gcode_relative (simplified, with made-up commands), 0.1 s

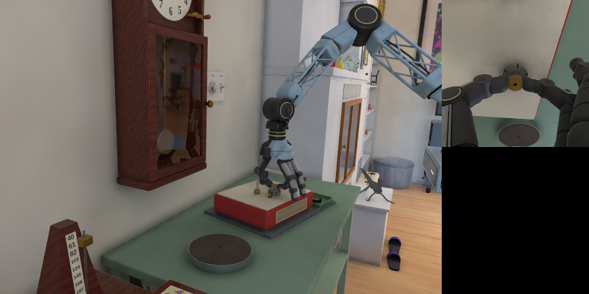R 648 201 856, -1 0 -100, -97 25 1, 18, tips 0 -22 157, 30 94 176, 0 20 160, -30 95 176. Camera 333 1314 1220, 42 -89 -19, -90 -43 2

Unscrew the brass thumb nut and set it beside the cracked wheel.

G91 G1 X-1.5 Y-9.7 Z2.4 A0.0 B0.0 C0.0 S3.7
